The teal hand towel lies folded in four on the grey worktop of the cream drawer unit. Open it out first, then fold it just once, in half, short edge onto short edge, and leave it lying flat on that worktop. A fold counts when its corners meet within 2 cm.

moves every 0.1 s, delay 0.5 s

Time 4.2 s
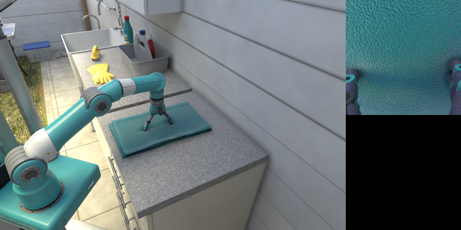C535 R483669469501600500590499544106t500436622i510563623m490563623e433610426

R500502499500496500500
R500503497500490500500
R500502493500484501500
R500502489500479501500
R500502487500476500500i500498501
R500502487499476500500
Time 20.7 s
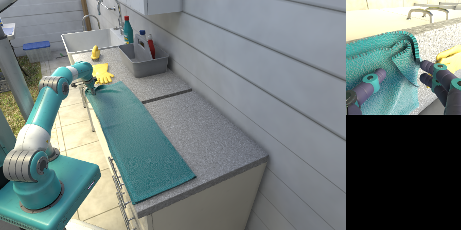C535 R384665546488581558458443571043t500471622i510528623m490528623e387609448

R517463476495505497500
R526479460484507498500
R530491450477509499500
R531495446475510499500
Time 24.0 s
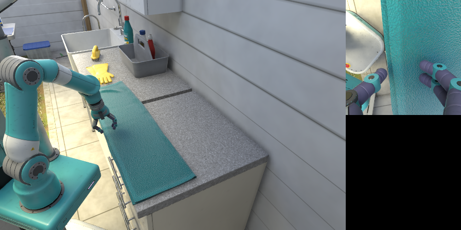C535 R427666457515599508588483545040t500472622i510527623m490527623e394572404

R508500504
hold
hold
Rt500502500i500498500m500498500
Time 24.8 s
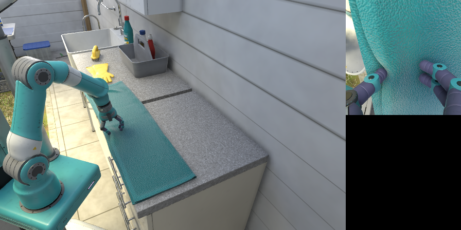C535 R433669460515599508588484545040t500472622i510527623m490527623e398575409

Rt500505500i500496500m500495500
Rt500505500i500495500m500495500
Rt500505500i500496500m500495500
Rt500505500i500496500m500495500
Rt500505500i500496500m500495500
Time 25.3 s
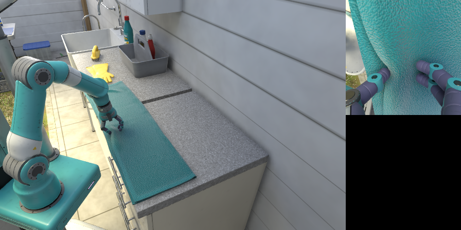C535 R433669460515599508588483545031t500477622i510522623m490522623e398575409

Rt500505500i500496500m500495500
Rt500505500i500496500m500495500
Rt500505500i500495500m500495500
Rt500505500i500495500m500495500
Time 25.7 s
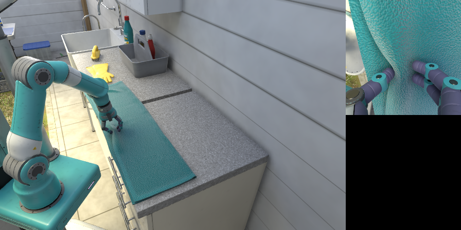C535 R433669460515599508588483545020t500482622i510517623m490516623e398575409

Rt500505500i500495500m500495500
Rt500506500i500495500m500494500
Rt500506499i500495500m500493499
Ri500494500m500492499
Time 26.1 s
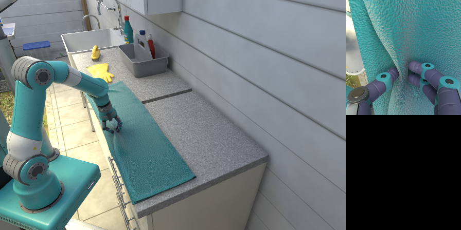C535 R433669460515599508588483545011t500487622i510513623m490512623e398575409

Rt500502498i500493499m500491498
Ri500492498m500496498
Rt500508496i500494497m500493496
Rt500521490i500487493m500485492
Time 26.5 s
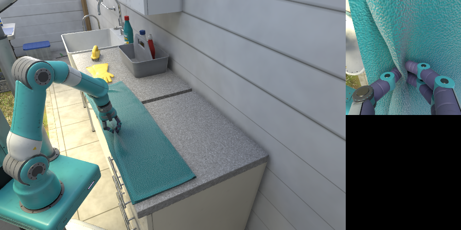C535 R433669460515599508588483545002t500492623i510509624m490508624e398575409

Rt500530482i500479487m500477487
Rt500532478i500476485m500474484
hold
Rt500530479m500475485
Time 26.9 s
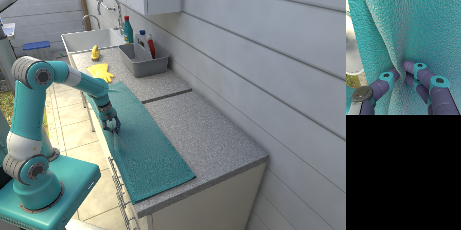C535 R433669460515599508588483545001t500490624i510505624m490506625e398575409

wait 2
R507490504499500503500
R515480508497500505500
R525471513496500508500
R534466517495500509500
R542472521496500508500
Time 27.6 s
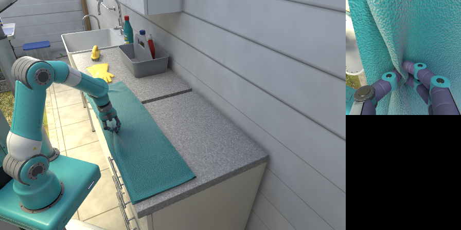C535 R433669460515599508588483545000t500494622i510505624m490505624e398575409

R548483524497500505500
R552492526499500502500
R552498526502500499500
R551501525508500492500
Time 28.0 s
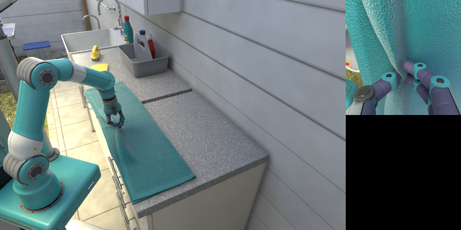C535 R439662463508600504589491546000t500494623i510505623m490505624e402576411

R551502524515500485500
R551500524518500481500
R551500525519500480500
R551501526519501479500
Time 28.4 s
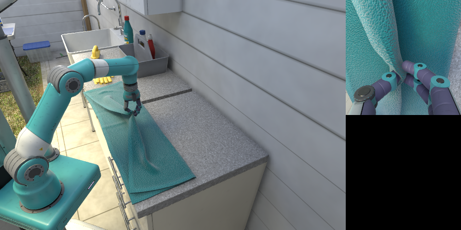C535 R458653472500600500589500546000t500494623i510505623m490505624e416590422

R551503525519501479500
R551506525519501478500
R551510525520501476500
R548517524520501475500
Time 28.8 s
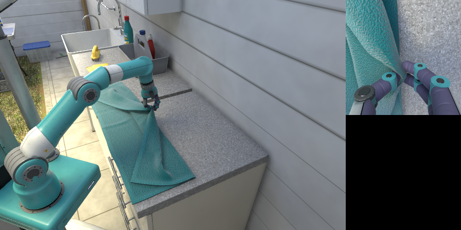C535 R479653483516597517587479544000t500494622i510505623m490505624e425600426

R543522522520501475500
R534521517516500480500
R524516512510500487500
R513508506
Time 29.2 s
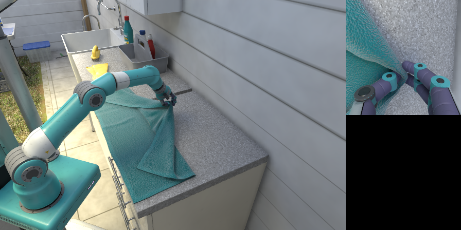C535 R500654494542582540576445533000t500494622i510505623m490505624e429605426

R504503503502500498500
R500500501501500499500
hold
hold
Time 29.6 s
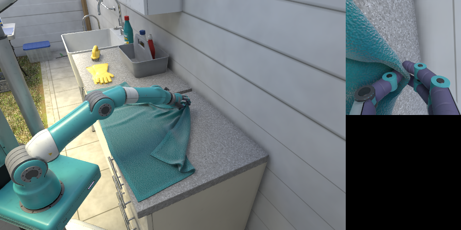C535 R518661503563553557555418515000t500494622i510505623m490505624e435616428

hold
Rt500528480i500477486
Rt500518488i500487492m500486491
Rt500496498i500506498m500506498
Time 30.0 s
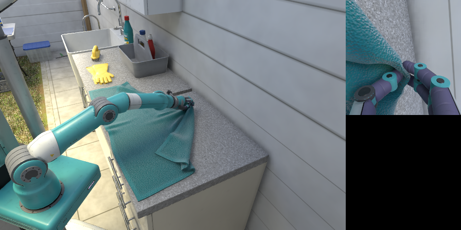C535 R522663505566547559550414512000t500494622i510505623m490505624e436622429

Rt500480500i500520499m500520499
Rt500477501i500522500m500523500
Rt500478501i500519501m500519500
Rt500491500i500508500m500508500
Rt500498500i500502500
R500498500t500502500
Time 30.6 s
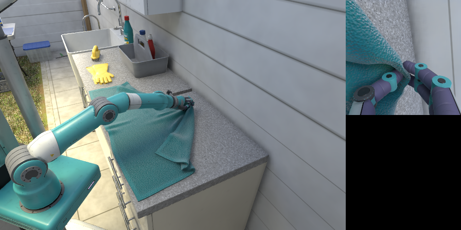C535 R522663505566546559550414512000t500494621i510506623m490506623e436622429

R502488501
R502476500500501500500
R497465489500504502500
R489459475499507507500
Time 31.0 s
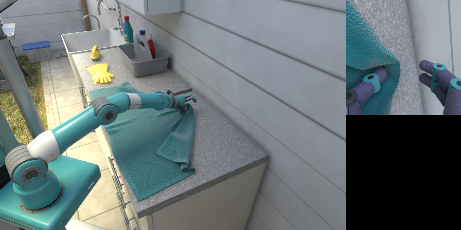C535 R522663505566546559550414511043t500470622i510527623m490527623e436622429

R480467458495511518500
R475480448490515527500
R472491443488518531500
R471498441488520530500
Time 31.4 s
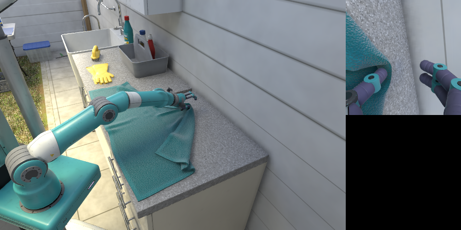C535 R522659505566547558550414511041t500472622i510527623m490527623e436621429

R472505441489521528500
R473510441489522526500
R473514441488523525500
R473515441488524523500
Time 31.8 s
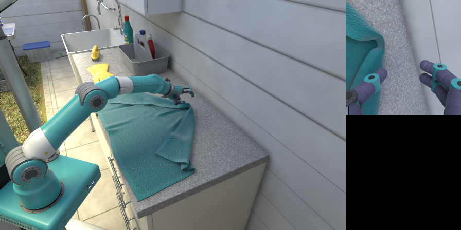C535 R515646490562564545569428508040t500472622i510527623m490527623e430602422

R474515442490524519500
R474515443492523514500
R478512452496518508500
R483509465499513503500
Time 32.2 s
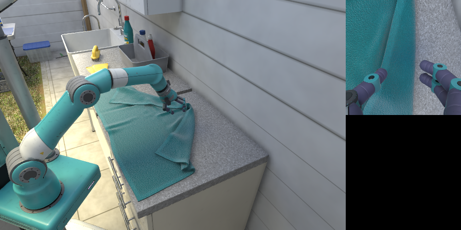C535 R503648465541590518591460492040t500472622i510527623m490527623e428594415

R491506482500507500500
R497503494499503500500
hold
R500500500
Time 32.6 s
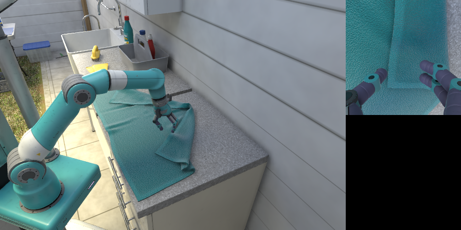C535 R492654440518598495592482465040t500472622i510527623m490527623e427589409

R500501500
R499506500500499500500
R499513501
R499519502500499500500
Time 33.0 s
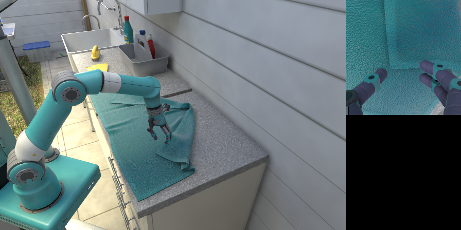C535 R488656431515599493587483454040t500472622i510527623m490527623e424584404

R499522502500498500500
R499521501
R501517500
R505510498
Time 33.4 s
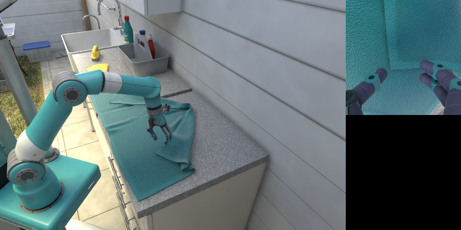C535 R488657431515599492587483454040t500472622i510527623m490527623e424585404

R510505495
R512501493
R512500493
R510500495
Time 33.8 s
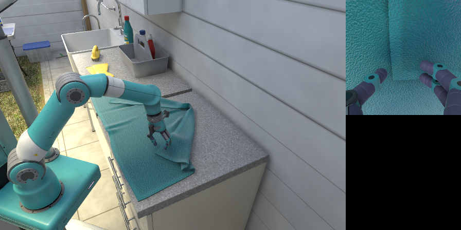C535 R488666431515599492588483456040t500472622i510527623m490527623e425586406

R507500496
R504500498
hold
hold
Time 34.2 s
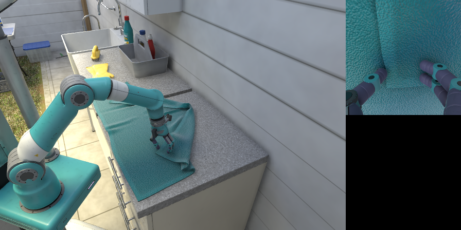C535 R491669430515599492588483456040t500472622i510527623m490527623e428589406

Rt500504500i500496500m500496500
Rt500505500i500495500m500495500
hold
Rt500505500i500495500m500495500
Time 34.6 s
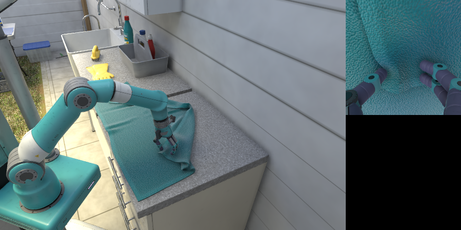C535 R494669428515599492588483456040t500472622i510527623m490527623e430590405

Rt500505500i500496500m500496500
Rt500505500i500496500m500496500
Rt500505500i500496500m500496500
Rt500505500i500496500m500496500
Rt500505500i500496500m500496500
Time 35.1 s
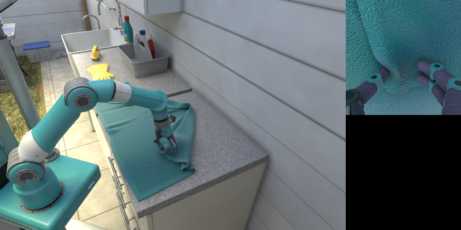C535 R494669428515599492588483456033t500476622i510523623m490523623e430590405

Rt500505500i500496500m500496500
Rt500505500i500496500m500496500
Rt500505500i500496500m500496500
Rt500505500i500496500m500496500
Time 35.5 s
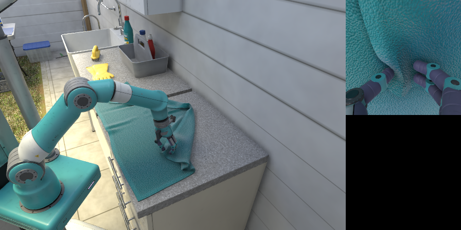C535 R494669428515599492588483456022t500482622i510519623m490519623e430590405

Rt500505500i500496500m500495500
Rt500505500i500495500m500495500
Rt500505500i500495500m500495500
Rt500506500i500494500m500494500
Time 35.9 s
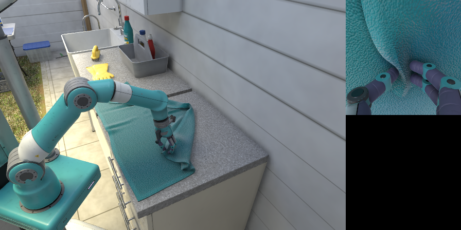C535 R494669428515599492588483456012t500488622i510514623m490514623e430590405

Rt500502499i500493499m500493499
Ri500492499m500492499
Ri500491498m500491498
Ri500491498m500491498
Rt500506498i500495498m500495498
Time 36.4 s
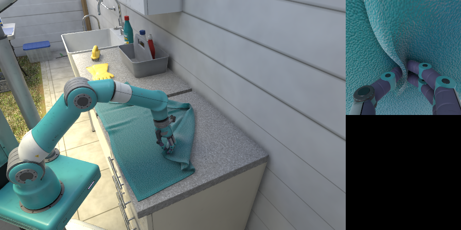C535 R494669428515599492588483456004t500492624i510510624m490510625e430590405

Rt500518492i500488494m500487494
Rt500528484i500480488m500480488
Rt500534477i500474484m500474484
hold
Rt500532478
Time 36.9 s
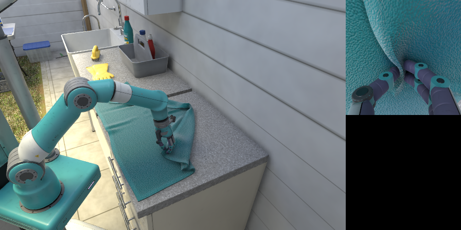C535 R494669428515599492588483456002t500490624i510507625m490506625e430590405

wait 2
R505490499501497503500
R512479499502493506500
R521469498505488507500
R529465498507484504500
R537471498507483494500
R542482499506483484500
R546489499504484478500
R548493500502484476500
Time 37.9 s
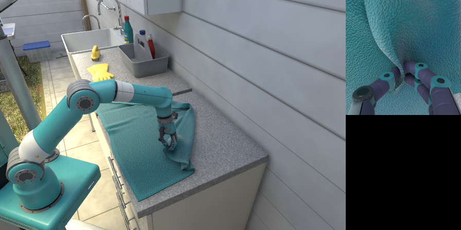C535 R497663428510599495592489462001t500490624i510506624m490506624e432592405

R549498500500485474500
R550501499499486473500
R550505499498486473500
R550510498496487473500
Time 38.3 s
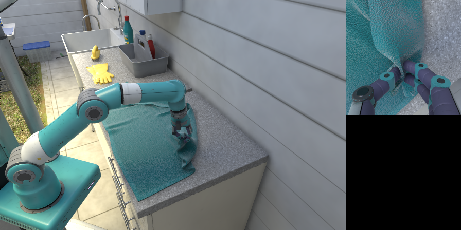C535 R513652428521597508597480484001t500491623i510506624m490506624e439598402

R548514498495488472500
R544516499494490471500
R540520498493492472500
R535524498493493474500
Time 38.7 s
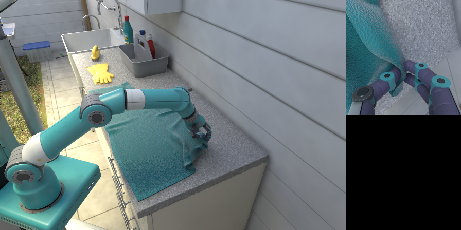C535 R534651428551584515585447504001t500491623i510507624m490506624e442601400

R527522499494494482500
R518517499494496491500
R510510499496498496500
hold
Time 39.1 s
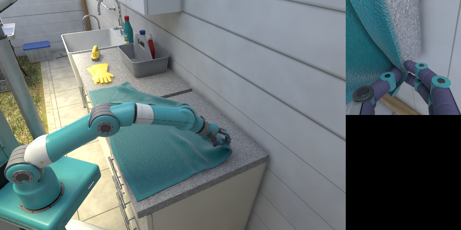C535 R554657427577561520557421521000t500492623i510507625m490506624e447610399

hold
hold
hold
hold
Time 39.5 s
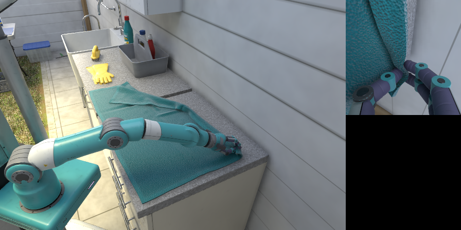C535 R564664427586546521538413532000t500492622i510507625m490506625e452624399

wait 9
R500499500
R501496502501500498500
R503491503502500495500
R506486505502500490500t500530480
R507483506503500488500
R506485506503500489500
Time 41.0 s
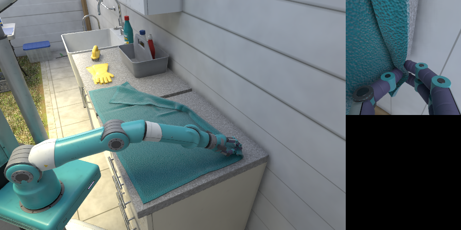C535 R565665427587545522537413533000t500492622i510507625m490506625e453626399

R505489504503500492500t500529480
R503494502501500495500t500519488i500484490m500484490
Rt500498497i500504497m500504497
Rt500482500i500518498m500518498
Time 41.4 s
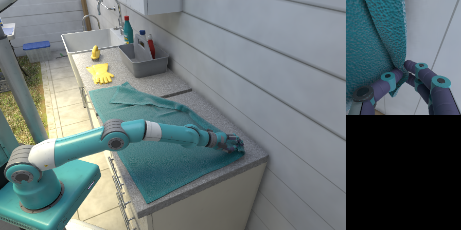C535 R566660428591536523528409530000t500492622i510507625m490506625e453625399

Rt500478501i500520499m500520499
Rt500478501i500518500m500518500
Rt500491500i500508500m500508500
Rt500499500i500502500
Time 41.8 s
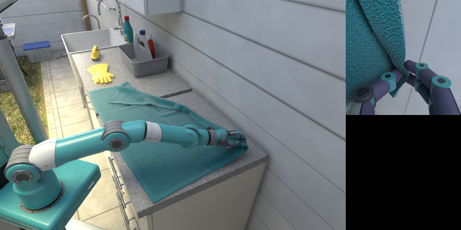C535 R568656430594526524519406528000t500493622i510508624m490507624e453627400

R500498500
R501488500501500498500
R499476501t500495500i500505500m500505500
R488468502499499508500t500487500i500513500m500514500
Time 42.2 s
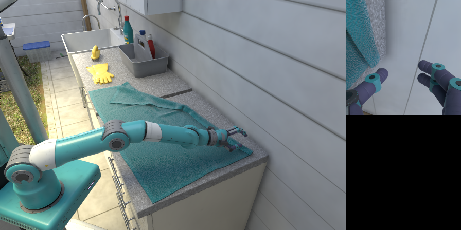C535 R568656430594526524519406528041t500471622i510527623m490526623e453627400

R474466504497499519500t500479500i500521500m500521500
R460474505496499525500t500473500i500525500m500525500
R452486504495499527500t500477500i500524500m500524500
R447496505494498529500
